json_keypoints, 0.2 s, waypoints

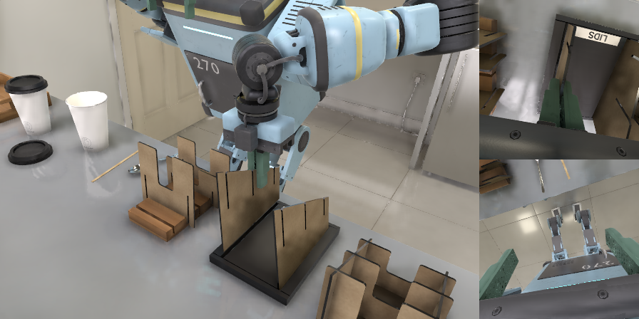R 298 24 331, 0 0 -100, 0 -100 0, 110. L 423 374 111, -1 8 -100, -7 99 8, 2. Base. Camera 879 696 497, -66 -53 -53, -64 77 3
{"right": {"points": [297.6, 23.8, 451.2, 297.6, 88.9, 331.2, 297.7, -41.1, 331.2]}, "left": {"points": [423.7, 364.3, 230.6, 421.8, 384.7, 111.8, 423.3, 362.6, 110.1]}, "base": [0.0, 0.0, 0.000]}

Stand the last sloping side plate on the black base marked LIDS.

{"right": {"points": [297.6, 23.8, 451.1, 297.7, 88.8, 331.2, 297.8, -41.2, 331.1]}, "left": {"points": [423.7, 364.4, 225.7, 422.3, 383.0, 106.7, 423.7, 362.8, 105.2]}, "base": [0.0, 0.1, 0.000]}
